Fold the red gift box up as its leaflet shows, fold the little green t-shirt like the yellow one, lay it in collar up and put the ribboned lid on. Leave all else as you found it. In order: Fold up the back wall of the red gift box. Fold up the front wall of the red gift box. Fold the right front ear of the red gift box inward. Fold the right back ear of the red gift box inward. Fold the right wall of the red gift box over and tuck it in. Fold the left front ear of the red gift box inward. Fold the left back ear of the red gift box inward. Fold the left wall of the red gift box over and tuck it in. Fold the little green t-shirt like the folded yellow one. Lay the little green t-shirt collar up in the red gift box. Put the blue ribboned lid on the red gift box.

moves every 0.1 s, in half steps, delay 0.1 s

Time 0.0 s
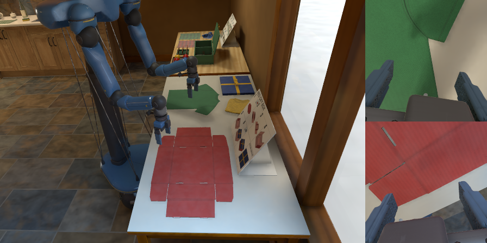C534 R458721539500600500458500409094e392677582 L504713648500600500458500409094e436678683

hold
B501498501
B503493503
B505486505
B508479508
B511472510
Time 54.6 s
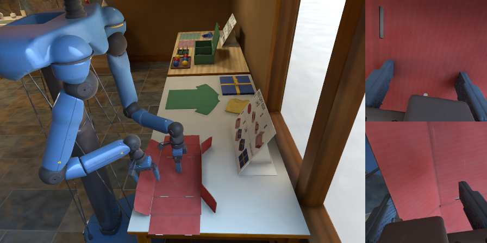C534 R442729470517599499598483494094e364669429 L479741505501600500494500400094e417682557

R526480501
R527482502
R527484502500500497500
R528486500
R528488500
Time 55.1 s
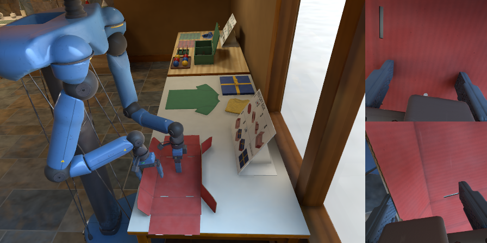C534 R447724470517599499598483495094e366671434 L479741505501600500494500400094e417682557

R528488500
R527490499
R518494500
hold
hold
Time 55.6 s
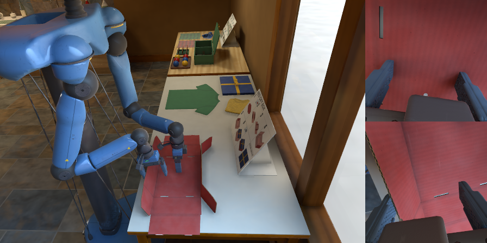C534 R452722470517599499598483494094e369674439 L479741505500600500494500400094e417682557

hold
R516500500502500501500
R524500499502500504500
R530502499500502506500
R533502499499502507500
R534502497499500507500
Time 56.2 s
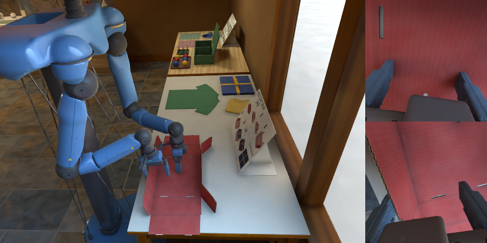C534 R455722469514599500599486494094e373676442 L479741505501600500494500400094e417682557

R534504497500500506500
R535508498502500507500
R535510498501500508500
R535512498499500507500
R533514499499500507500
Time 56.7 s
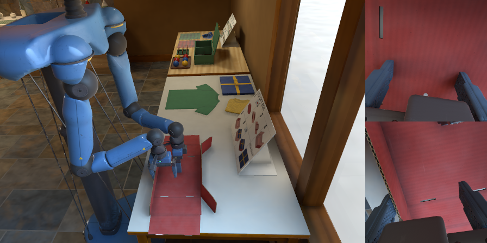C534 R463723469505600500600495494094e385680449 L479741505501600500494500400094e417682557

R531516497500502506500
R531518497500502503500
R530520499
R527520499
R524522499
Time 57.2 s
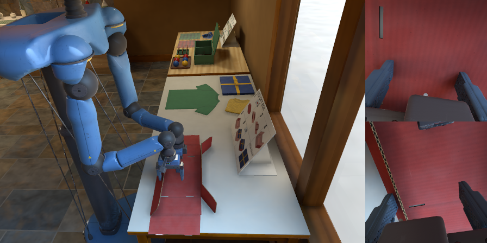C534 R471727468500600500600500494094e394682452 L479741505500600500494500400094e417682557

R521522500
R518520500
R517522499500500497500
R518524500
R517524499
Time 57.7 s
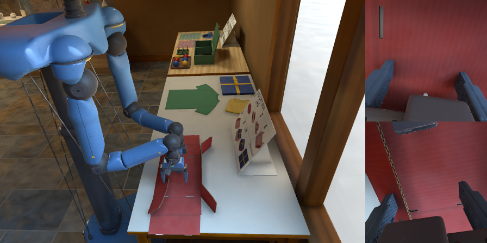C534 R474731468498600500600502494094e398682453 L479741505501600500494500400094e417682557

R517526499
R517526499
hold
hold
hold
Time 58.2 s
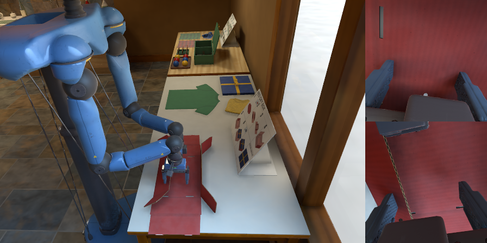C534 R475733468496600500600504494094e400682453 L479741505501600500494500400094e417682557

R511518499
hold
hold
R503504500
R497492500
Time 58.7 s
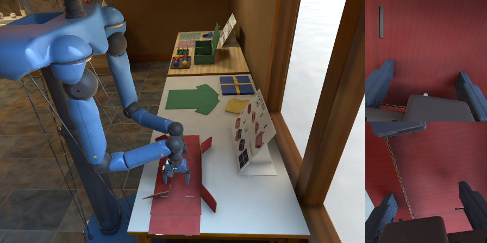C534 R476734468497600500600503494094e400682453 L479741505501600500494500400094e417682557

R492486501
R489482501
R483480501
R480480502
R480480502
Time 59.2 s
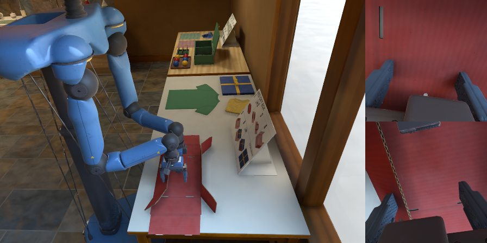C534 R473729468500600500600500494094e396682452 L479741505500600500494500400094e417682557

R477482502
R475484502
R473488501
R470490501
R467490501
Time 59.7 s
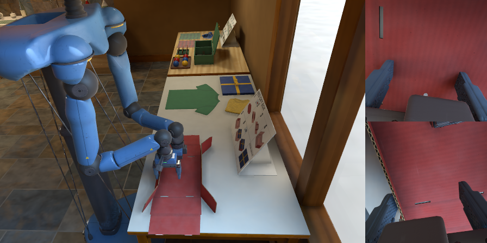C534 R466725469500600500600500494094e390681450 L479741505500600500494500400094e417682557

R463490503
R462492502
R467492501
R473490501
R483486501
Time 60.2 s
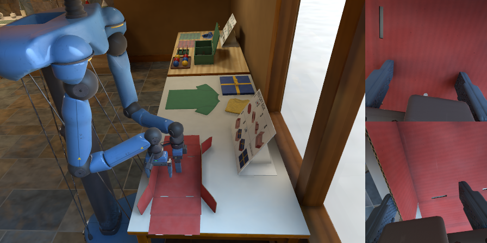C534 R456722469501600500600499494094e381679447 L479741505500600500494500400094e417682557

R494484500
R500480500
R500478500
R503486500
R503496500
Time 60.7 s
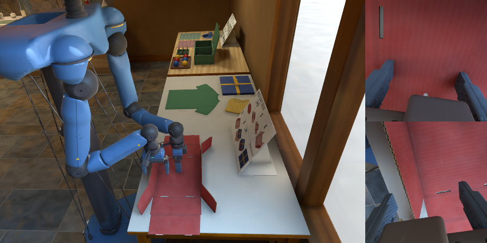C534 R453717470501600500600499494094e380678446 L479741505500600500494500400094e417682557

hold
hold
R465502473500500500481
R428502445502500501464
R419502438
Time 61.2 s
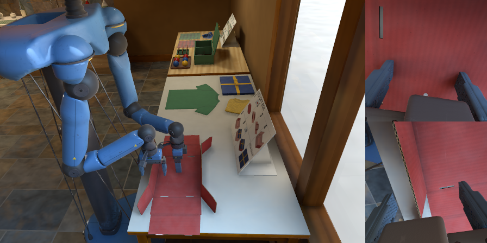C534 R448716465500600500600500494093e376677445 L479741505500600500494500400094e417682557

R427502444500500500460
R439504449499500502472
R452506455499500502473
R465508460
R479508466498500499487
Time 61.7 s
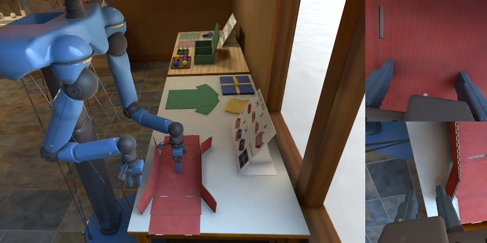C534 R431717451500600501600500494030e353666458 L479741505500600500494500400094e417682557

R490510478
R498508490
hold
hold
hold
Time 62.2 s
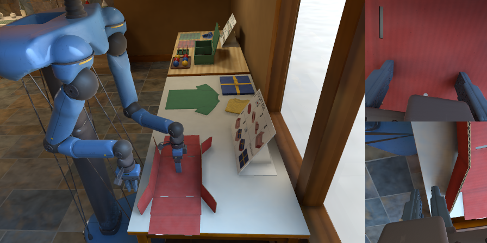C534 R429719447500600500600500494017e352664469 L479741505500600500494500400094e417682557

R503500500
R504500501 L499516504 B499499500
R506502505 L499516507 B498498500
R508502506 L502516510 B497497500
R509500508 L505516512 B496496500
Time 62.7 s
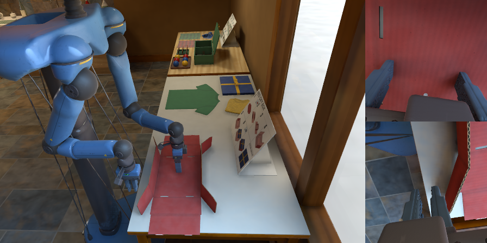C534 R429719448500600500600500494017e352664467 L479741505500600500494500400094e417682556

R512500510 L507516514 B495494500
R513500513 L509516518 B494493500
R514500514 L510516519 B494492500
R516500516 L512516520 B493492500
R519500518 L513516522 B492491500
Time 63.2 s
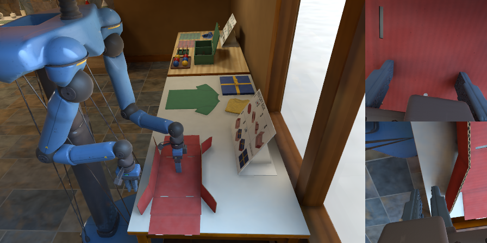C534 R429719447500600500600500494017e350666456 L479741505500600500494500400094e415682553

R520500520 L515516523 B491490500
R522500521 L516516524 B491489500
R522500521 L515516526 B491489500
R523500522 L517516527 B490488500
R525500523 L518516528 B490488500
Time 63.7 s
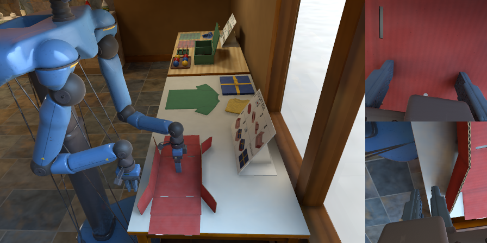C534 R429719447500600500600500494017e350669442 L479741505500600500494500400094e411682548

R522500524 L518516528 B490488500
R523500525 L518516528 B490488500
R525500526 L519516527 B489487500
R523500525 L519516527 B489487500
R523500522 L518516525 B490488500
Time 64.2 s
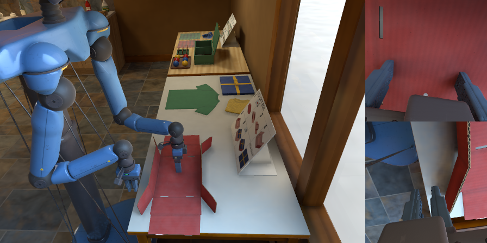C534 R429719447500600500600500494017e352673430 L479741505500600500494500400094e407682541

R523500522 L518516525 B490488500
R523500522 L516516524 B490488500
R522500521 L516516524 B491489500
R520500520 L513516522 B492490500
R520500520 L513516522 B492490500
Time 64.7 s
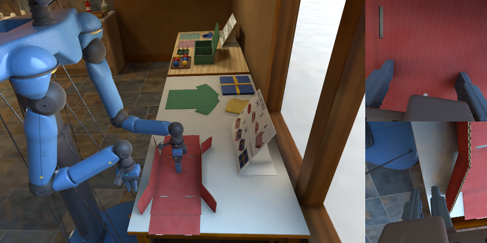C534 R429719447500600500600500494017e355677422 L479741505500600500494500400094e404681535

R517500517 L512516520 B492491500
R516500516 L509516518 B493492500
R514500514 L507516516 B494493500
R513500513 L504516514 B495494500
R509500511 L504516511 B496495500
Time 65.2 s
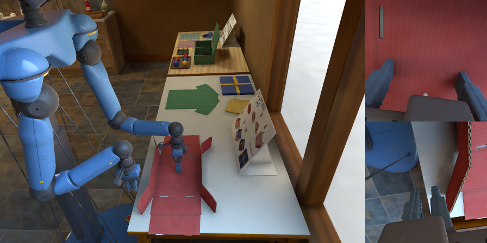C534 R429719447500600500600500494017e356679418 L479741505501600500494500400094e402681530

R508500506 L501516508 B497496500
R506500505 L499516507 B497497500
R505500504
L495516503
hold
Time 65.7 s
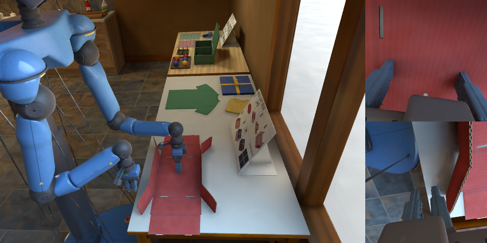C534 R428719447500600500600500494017e357679417 L479741505501600500494500400094e402681529

hold
R501524496500500500492 L502500501500500500500
R502548491500500500489
R502550488
R502542486500500500491
R503532481
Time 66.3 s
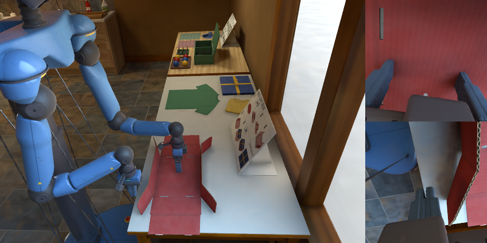C534 R429727446500600500600500494002e355679417 L479741505500600500494500400094e402681529

R507524480
R519514474
R534506469
R547504466
R553502471
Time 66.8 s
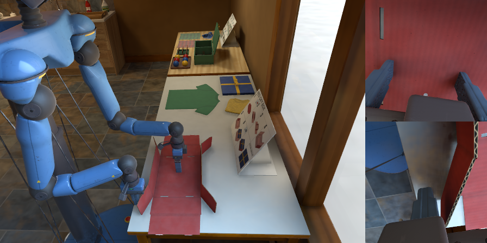C534 R433733439500600501600500494000e356679421 L479741505501600500494500400094e402681529

R551500483
R548500493
R545500496
R543500499
R541500503
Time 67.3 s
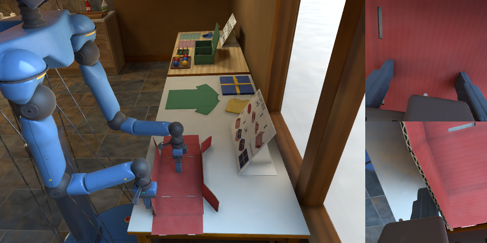C534 R447733435500600500600500494000e368682425 L479741505501600500494500400094e402681529

R542498509
R541498519
R539500525
R537500531
R534500537
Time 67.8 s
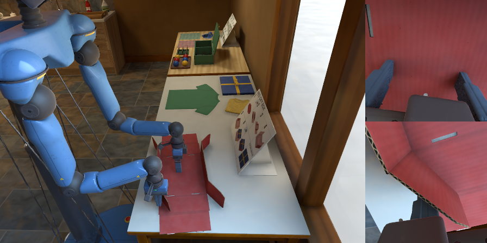C534 R458733438500600500600500494000e380682426 L479741505501600500494500400094e402681529

R529500543
R522498545
R514498543
R508500540
R503500539
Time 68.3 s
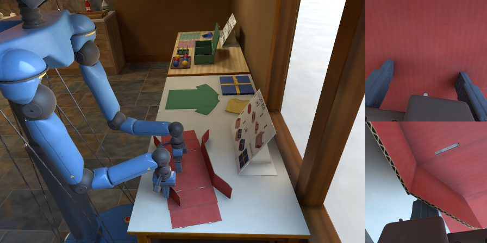C534 R465733449500600500600500494000e388682429 L479741505501600500494500400094e402681529

R502498538
R499500536
R496500533
R491500532
R487500531
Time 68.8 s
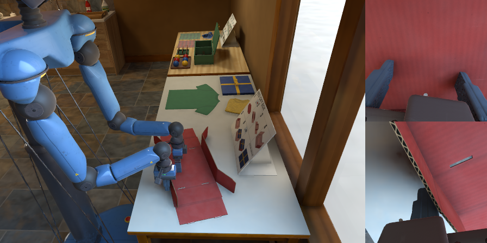C534 R465733459500600500600500494000e391681431 L479741505500600500494500400094e402681529

R484500528
R485498524
R485498521
R483500520
R488500511
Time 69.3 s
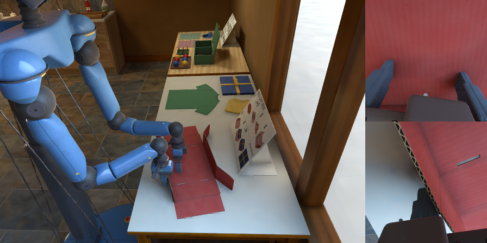C534 R461733467500600500600500494000e390682432 L479741505500600500494500400094e402681529

hold
hold
hold
R510500488
R522498477
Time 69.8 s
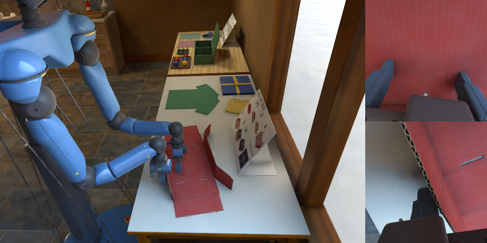C534 R460733468500600500600500494000e389682432 L479741505501600500494500400094e402681529

R524496471
R520494467
R515490466
R512488463
R507488461
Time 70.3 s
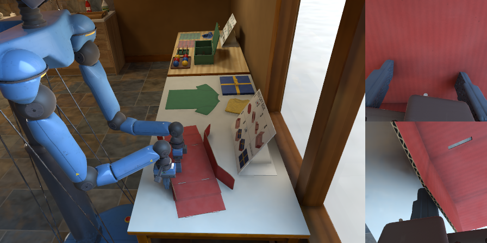C534 R465731459500600500600500494000e391681431 L479741505501600500494500400094e402681529

R503486459
R498480456
R489476454
R487472453
R489470454
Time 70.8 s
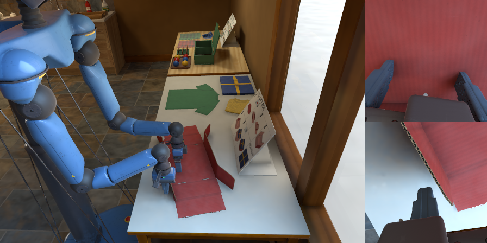C534 R465726447500600501600500494000e389682429 L479741505501600500494500400094e402681529

R496472455
R505474457
R515472460
R522474461
R531474463
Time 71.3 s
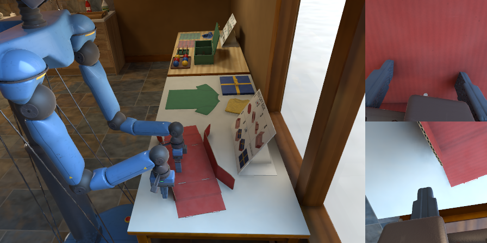C534 R466718435500600501600500494000e389682427 L479741505501600500494500400094e402681529

R534476466
R522486480
hold
R500498500
hold
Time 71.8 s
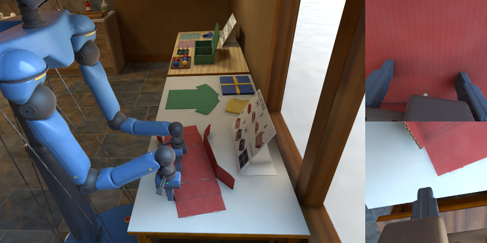C534 R472715429500600500600500494000e396681427 L479741505500600500494500400094e402681529

hold
hold
R499500502
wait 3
R497500497500506500500 L500492500
R497500495500512500500 L500484500
R495500496502516501500 L500482500
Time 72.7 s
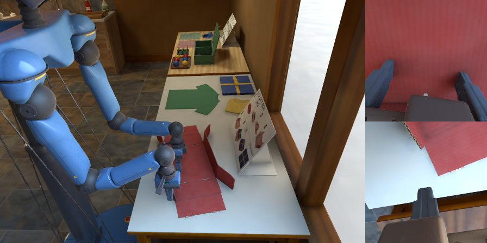C534 R471714429500600500600500492000e395681427 L479740505500600500494500400094e402681529

R495500496503516500500 L500488503
R494500495501516498500 L506494515500496500500
R493500496500516500500 L511496530500492500500
R491500498502518501500 L520498551500488500500
R491500498503518500500 L529500568500484500500
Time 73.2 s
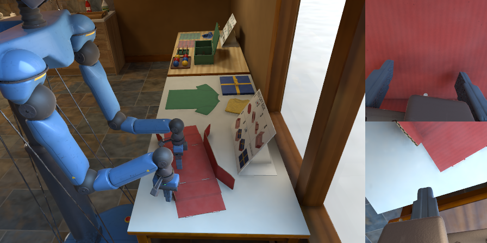C534 R470715428500600501597500477000e394681426 L480738509501600500497500400094e402681529

R491500498501516498500 L531500575500480500500
R490500499501516498500 L529498574500480500500
R490500499503518500500 L522498558500486500500
R490500499503518500500 L515500538501490498500
R487500500500518500500 L509502521
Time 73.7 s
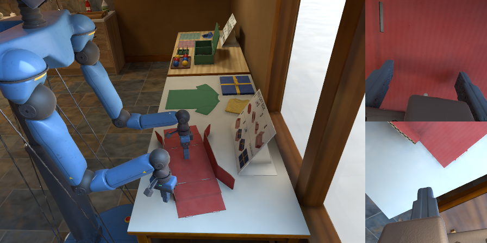C534 R467715428501600503592500461000e391682426 L487738527500600499513499401094e407680532

R487500500500518500500 L502504507
R489500501501516498500 L500508500
R489500501501518498500 L498512499
R487500500503518500500 L498510499
R487500500503518500500 L500506500
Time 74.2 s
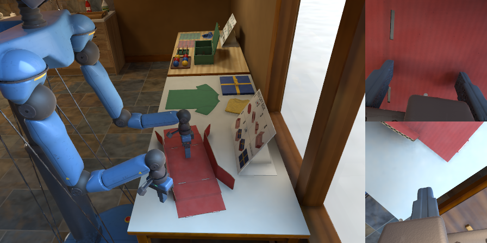C534 R464715428503600504584500446000e387682426 L488739530501600500515500401094e408679533

R487500503501520498500 L500502500
R485500503501520498500
R483500504501518498500 L498500496
R483500504501518498500 L496500492500502500500
R482500503501520498500 L494500485500504500500
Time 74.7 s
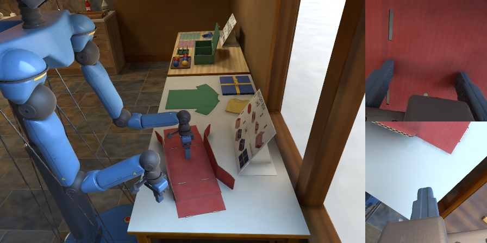C534 R460715428505600505573500431000e382682426 L488740530501600500515500401094e408679533

R481500505501520498500 L491498479500506500500
R479498506501520498500 L489498475500506500500
R479500506501520498500 L489500473500506500500
R478500505501520498500 L489500470499506502500
R476500506501520498500 L489500470499508502500
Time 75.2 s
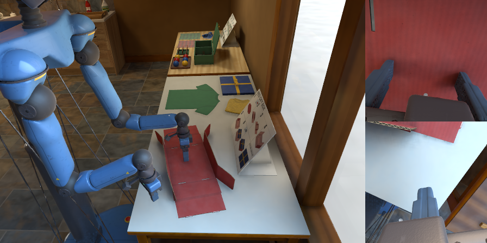C534 R455715430507600505558500419000e375682426 L486740524501600500510500401094e406680532

R476500506501520498500 L489500470500508500500
R476500506503520497500 L489500473500506500500
R475498508503520497500 L491498477500506500500
R474498509501520498500 L491498477500506500500
R472500508500522497500 L492500475500506500500
